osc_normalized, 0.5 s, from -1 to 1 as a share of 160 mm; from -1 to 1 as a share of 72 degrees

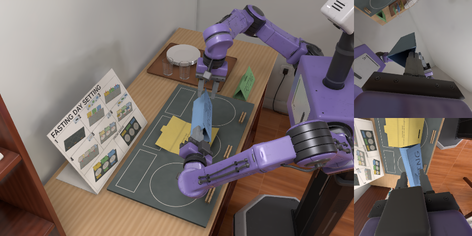R 461 43 366, 10 1 -100, -100 0 -10, 34. L 480 167 306, 1 -100 -3, 76 -1 65, 0. Base. Camera 464 930 1094, 8 -72 -69, -99 -11 0

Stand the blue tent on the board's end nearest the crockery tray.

[0.000, 0.148, -0.080, 0.009, -0.137, -0.002, 0.27, -0.021, -0.001, -0.009, -0.001, 0.098, 0.000, 0.99, 0.000, 0.000, 0.000]
